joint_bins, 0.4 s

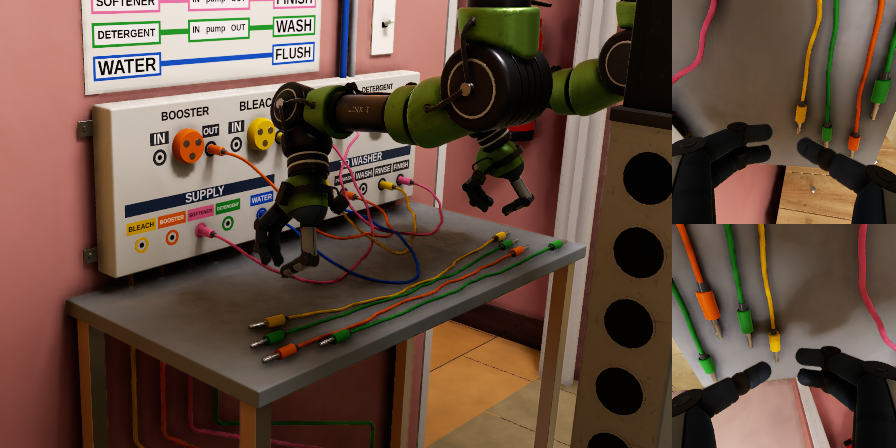R joints 5 -10 89 -22 -109 -7, 346 -321 61, 16 -29 -95, 98 14 12, 24, tips 0 -21 130, 12 20 131, -12 20 131. L joints -4 -12 95 -19 -111 -6, 353 266 80, 22 22 -95, -95 25 -16, 24, tips 0 21 130, 12 -20 131, -12 -20 130. Torso joints 816. Base. Camera -532 1157 530, 63 -72 -29, -75 -66 4

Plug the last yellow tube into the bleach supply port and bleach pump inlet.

133 134 111 136 134 146 48 128 128 128 128 128 128 128 128 128 135 140 94 143 135 167 48 128 128 128 128 128 128 128 128 128 128 128 128 128
